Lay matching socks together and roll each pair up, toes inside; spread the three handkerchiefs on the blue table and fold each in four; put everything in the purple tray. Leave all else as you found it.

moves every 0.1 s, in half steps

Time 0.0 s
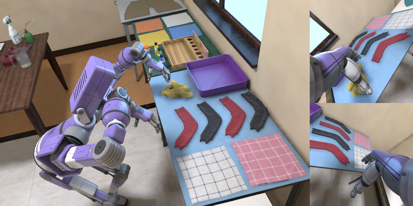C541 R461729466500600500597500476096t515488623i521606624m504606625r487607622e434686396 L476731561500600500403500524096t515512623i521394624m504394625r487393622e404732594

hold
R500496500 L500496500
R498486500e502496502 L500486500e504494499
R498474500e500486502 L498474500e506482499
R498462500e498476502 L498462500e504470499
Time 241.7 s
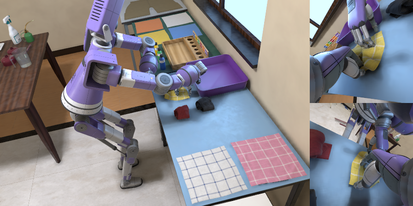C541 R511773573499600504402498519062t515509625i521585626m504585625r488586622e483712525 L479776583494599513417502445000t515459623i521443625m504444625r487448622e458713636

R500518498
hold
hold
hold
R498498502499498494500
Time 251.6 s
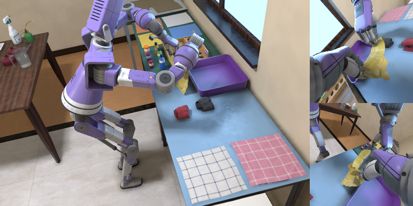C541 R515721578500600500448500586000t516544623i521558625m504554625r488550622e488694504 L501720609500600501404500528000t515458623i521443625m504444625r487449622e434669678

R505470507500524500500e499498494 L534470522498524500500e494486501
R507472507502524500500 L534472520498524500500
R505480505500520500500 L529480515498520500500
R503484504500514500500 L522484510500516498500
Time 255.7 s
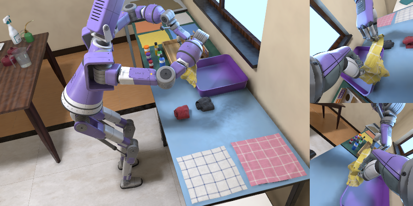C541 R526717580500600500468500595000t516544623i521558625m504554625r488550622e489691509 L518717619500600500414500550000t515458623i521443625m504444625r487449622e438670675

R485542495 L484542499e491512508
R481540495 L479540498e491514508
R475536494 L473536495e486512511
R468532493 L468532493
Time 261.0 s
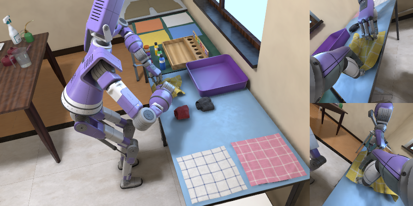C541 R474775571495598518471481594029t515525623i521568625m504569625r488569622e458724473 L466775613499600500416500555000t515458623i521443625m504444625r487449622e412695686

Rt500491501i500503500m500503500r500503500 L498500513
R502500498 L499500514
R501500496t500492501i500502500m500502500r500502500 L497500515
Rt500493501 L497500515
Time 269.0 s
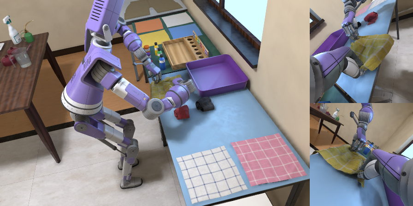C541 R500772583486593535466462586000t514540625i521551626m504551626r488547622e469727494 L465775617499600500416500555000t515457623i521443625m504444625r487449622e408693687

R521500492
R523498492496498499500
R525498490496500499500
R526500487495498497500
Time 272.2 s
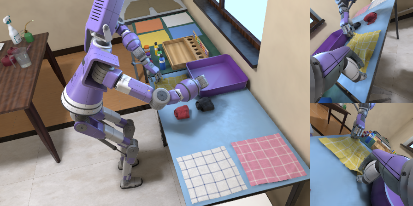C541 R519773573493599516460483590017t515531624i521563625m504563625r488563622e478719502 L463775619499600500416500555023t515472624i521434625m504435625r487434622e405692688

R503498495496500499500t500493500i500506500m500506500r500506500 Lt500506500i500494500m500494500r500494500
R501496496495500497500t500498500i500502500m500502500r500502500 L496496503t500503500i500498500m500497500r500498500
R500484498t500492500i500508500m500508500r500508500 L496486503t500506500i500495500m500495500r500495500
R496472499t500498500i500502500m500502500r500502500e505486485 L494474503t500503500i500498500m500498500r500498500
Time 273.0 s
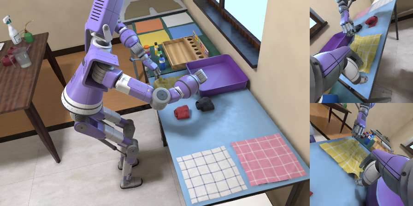C541 R519765572496599513460487591039t515520624i521574625m504574625r488575622e479715498 L461767620499600500416500555042t515482624i521424625m504425625r487424622e400688689

R500464498t500493500i500506500m500506500r500506500 L496464503t500505500i500495500m500495500r500495500
R499468496 L496466503
R500478498 L496478501i500497500
L498492500
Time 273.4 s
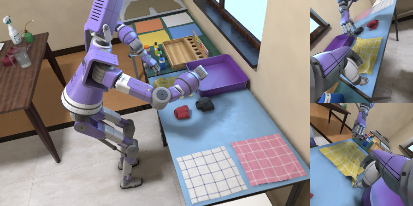C541 R519758571496599513460487591051t515514624i521580625m504580625r487580622e479713496 L460760621499600500416500555051t515486624i521420625m504420625r487420622e397685689

hold
hold
hold
L504500501500504498500
L509500503501506496500t500499500r500501500
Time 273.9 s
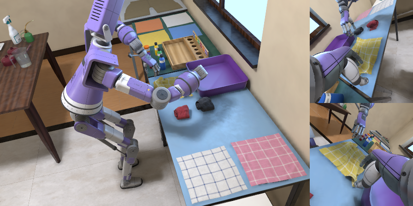C541 R519758572495599513460486591052t515513624i521580625m504580625r487581622e479713496 L460760621500600500417500556052t515486624i521420625m504420625r487419622e397685689

L517502505503512493500i500501500m500501500
L523502506505518491500t500498500i500502500m500502500r500502500
L526502508504520489500t500496500m500501500
L524504508504522489500t500498500i500502500m500502500r500502500
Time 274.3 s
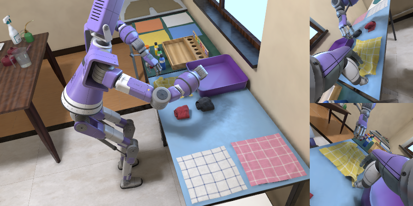C541 R519758572495599513460486591052t515513624i521580625m504580625r487581622e479713496 L465760622506600502424503565048t515484624i521421625m504421625r487421622e398685689

L522506508502522489500t500497500i500502500
L522506508504522489500t501492500i500505500m500503500r500502500
L519508507504522487500t500500501i500501500m501500500
L517510505504522487500t500495500i500504500m500502500r500503500
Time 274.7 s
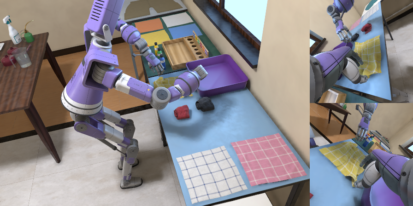C541 R519758572495599513460486591052t515513624i521580625m504580625r487581622e479713496 L469761623514599503435507576040t515479624i521425625m504423625r487423622e400685689

L516510507504522489500t500502500i500501500m500502500
L513510506504522489500t500500499i500502500r500502500e514492500
L511512504504522489500t500501500m500502500e516490499
L511514504504522489500t500499500i500501500m500502500r500502500
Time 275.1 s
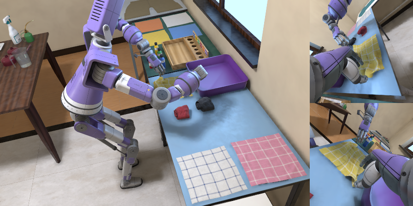C541 R519758572495599513460486591052t515513624i521580625m504580625r487581622e479713496 L473764625523597503449509585039t515480624i521426625m504425625r487425622e403684689

L509514505504522489500t500497500i500502500m500501500
L505516503504522489500t500492499i500505499m500502500r500502500e506506499
L502518502502518489500t500499500i500501500m500501500e506512497
L502522500503514491500t500495500i500503500m500502500e506516497
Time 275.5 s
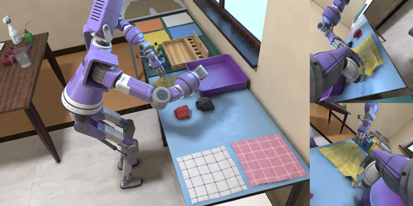C541 R519758572495599513460486591052t515513624i521580625m504580625r487581622e479713496 L474767625530595501463510592031t515475624i521430625m504427625r487427622e405685689

L502528502501508496500t500504500i500498500m500501500e509516496
L500536500t500503500i500499500
L500532502
L500522500
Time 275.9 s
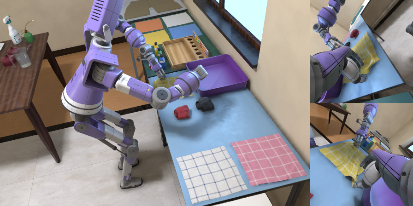C541 R519758572495599513460486591052t515513624i521580625m504580625r487581622e479713496 L475773625532595501467511594035t515478624i521429625m504428625r487427622e407688688

hold
hold
L500500500
hold
Lt500498500i500502500m500502500r500503500
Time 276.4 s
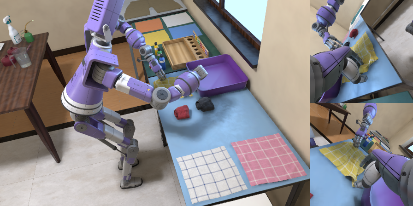C541 R519758572495599513460486591052t515513624i521580625m504580625r487581622e479713496 L475775625532595501466511594035t515478624i521428625m504428625r487427622e408688688

L500500498t500497500i500501500m500501500r500506500
Lt501490498i500505499m500503499
L499500496t500497500i500504500m500504500
L501498496t500498500r500504500
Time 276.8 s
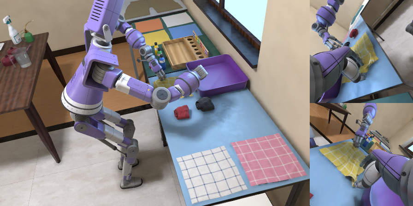C541 R519758572495599513460486591052t515513624i521580625m504580625r487581622e479713496 L475775625532595501466511594025t516472623i521433625m504432625r487433622e408688688

L501498496t499500502i500502501m500504501
L499500496i500504500m500504500r500505500
L499500496t500497500i500505500m500505500
L501500496t500494500i500505500m500505500r500506500
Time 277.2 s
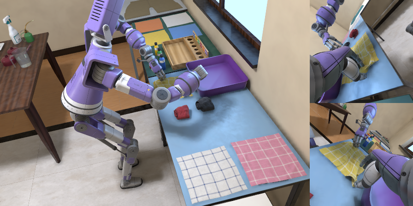C541 R519758572495599513460486591052t515513624i521580625m504580625r487581622e479713496 L475774624532595501466511594019t515471625i521437625m504437625r487438622e408689688

L501498496i500505500m500505500
L499500496t500495500i500505500m500505500r500505500
L499500496t500495500i500505500m500505500
Lt500493498i500504499m500502499r500504500
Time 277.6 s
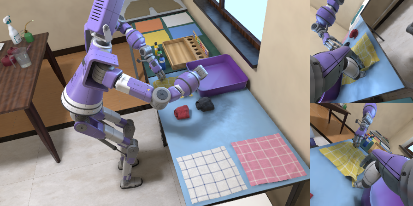C541 R519758572495599513460486591052t515513624i521580625m504580625r487581622e479713496 L475774623532595501466511594007t515465625i521443626m504443625r487444622e408689688

L501498496t502482494i500510497m500505498r500504500
Lt503475490i499514495m500507497r500504500
Lt502482493i499510496m500505498
Lt502486494i499510496
Lt502490497i500509497m500501500r500502499
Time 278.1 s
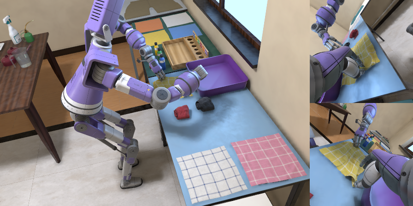C541 R519758572495599513460486591052t515513624i521580625m504580625r487581622e479713496 L475774623532595501466511594000t515457623i521444626m504446624r487449622e408689687

Lt501494498i500507498
Lt501496499i500506498m500500501
Lt500498499r500501500
Lt500499499i499505498
L498494498500500502500t500499500i499504499r500499500
L498488498499500504500t500504501i499500500m500502500r500502500
L498476498497498509500m500504500r500503500
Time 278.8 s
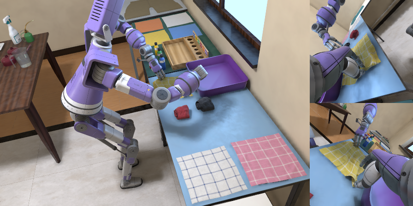C541 R519758572495599513460486591052t515513624i521580625m504580625r487581622e479713496 L474773622531595501466510594000t515459623i521445625m504446625r487450621e408689688

L496468499496496511500t500504501
L495460497494496513500m500504501
L495458497495496515500m500504500
L495458497495498515500t501495499i500503499m501500500
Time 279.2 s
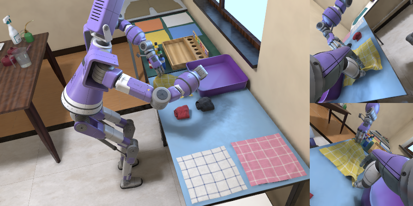C541 R519758572495599513460486591052t515513624i521580625m504580625r487581622e479713496 L473764622521598498462510592000t515463624i520444625m504452625r487453621e407685688

L495462497495498515500t501490497i500506498m501501498
L497470496496498511500t501486495i500508497m501502498
L498480498497498507500t501488496
L500492500499498504500
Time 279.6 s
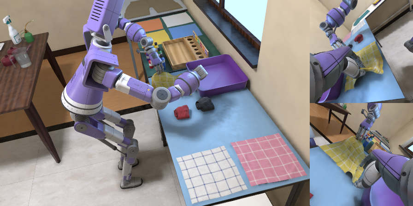C541 R519758572495599513460486591052t515513624i521580625m504580625r487581622e479713496 L472759621515599495461510591000t515460624i521446625m505450625r487453621e406684689

hold
hold
hold
L497500505
L496500511500500502500
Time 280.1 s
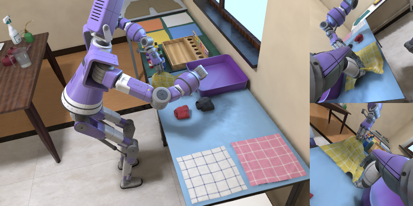C541 R519758572495599513460486591052t515513624i521580625m504580625r487581622e479713496 L472759622514599495460510591000t515460624i521446625m505450625r487453621e405683689

L493500519499500504500
L490502526499498504500
L489504530499498504500
L491504528501498506500
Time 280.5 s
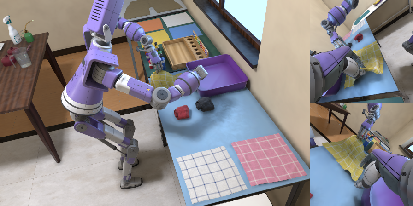C541 R519758572495599513460486591052t515513624i521580625m504580625r487581622e479713496 L470759626511599495459509591000t515460624i521446625m505450625r487453621e402683689

L494504521501498506500
L497504517501498506500
L498508511499498504500
L499514504499498504500
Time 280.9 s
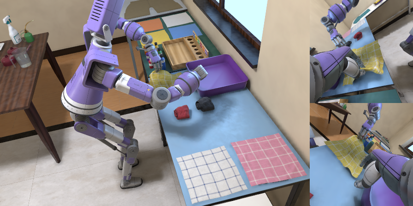C541 R519758572495599513460486591052t515513624i521580625m504580625r487581622e479713496 L469760630507600495457508590000t515460624i521446625m505450625r487453621e400683689

L500522502
L502528502
L502528500e516504497
L504524497e520502496
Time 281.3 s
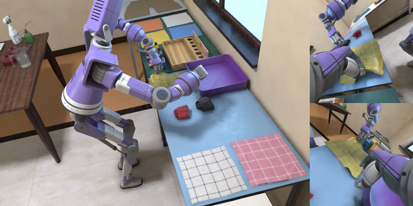C541 R519758572495599513460486591052t515513624i521580625m504580625r487581622e479713496 L469765630506600495457507590000t515460624i521446625m505450625r487453621e402685689

L508518490
L512516486
L515514481
L517514481
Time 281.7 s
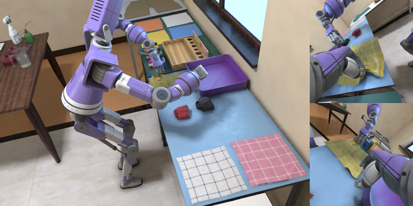C541 R519758572495599513460486591052t515513624i521580625m504580625r487581622e479713496 L471769628506600495457507590000t515460624i521446625m505450625r487453621e407686688

L517514481
L515514483
L512514486
L512514486
